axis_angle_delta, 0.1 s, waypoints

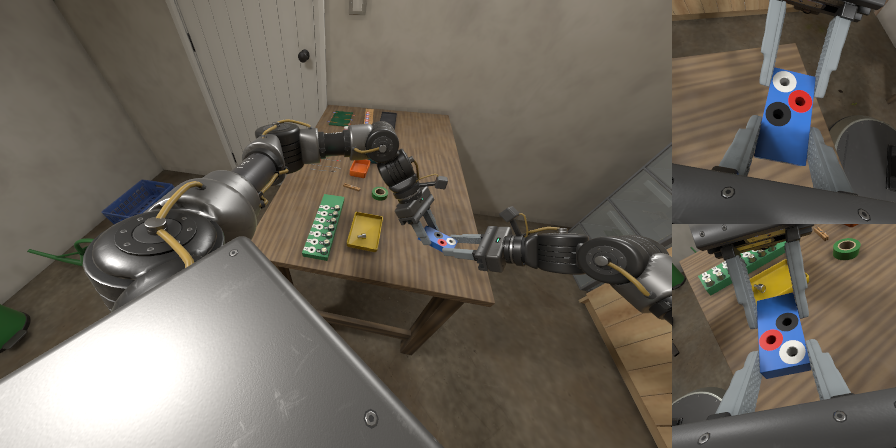R 578 102 118, -11 81 -57, 99 12 -1, 44. L 570 162 117, 8 -67 -74, -99 -12 0, 45. Camera 105 56 610, 47 47 -75, 71 -70 0

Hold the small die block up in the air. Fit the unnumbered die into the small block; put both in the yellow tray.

right position: 0.0 0.0 0.0; gripper: 3.4
left position: 0.0 0.0 0.0; rotation: -0.85 -0.50 -0.14 0.1; gripper: 5.7
